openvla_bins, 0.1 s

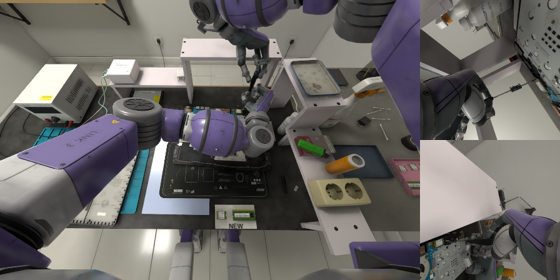R 137 -200 437, 27 82 51, 89 -42 20, 21, tips 15 29 125, 23 64 125, 6 65 125, -10 40 66. L 134 -178 499, -43 -75 51, -89 43 -12, 0, tips 17 -40 106, 18 -57 108, 7 -44 63, -10 -43 56. Base. Head 0 63. Camera 501, 0 -46 -89

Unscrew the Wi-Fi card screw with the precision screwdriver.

128 128 128 128 131 135 55 128 128 128 128 128 128 128 128 128 128 128 128 128 128 128 128 128 128 0 128 128 128 128 128 128 128 128 128 128 128 128 128 128 128 128 128
